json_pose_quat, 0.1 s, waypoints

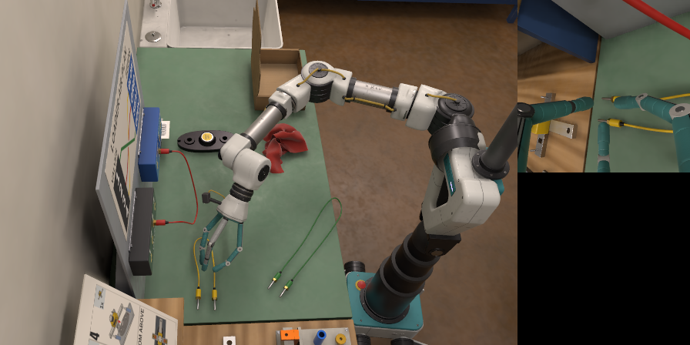R 669 195 98, 33 68 -65, -28 -59 -76, 30, tips 0 -21 200, 18 11 199, -19 11 200. Camera 591 759 1314, -3 -59 -81, -100 -6 7
{"arm": {"position": [0.669, 0.195, 0.098], "rotation": [0.405, -0.887, 0.203, -0.094], "gripper": 0.030, "thumb": [0.000, -0.021, 0.200], "index": [0.018, 0.011, 0.199], "middle": [-0.019, 0.011, 0.200]}}

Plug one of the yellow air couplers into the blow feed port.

{"arm": {"position": [0.683, 0.202, 0.039], "rotation": [0.408, -0.903, 0.122, -0.054], "gripper": 0.031, "index": [0.019, 0.011, 0.199], "middle": [-0.019, 0.011, 0.199]}}
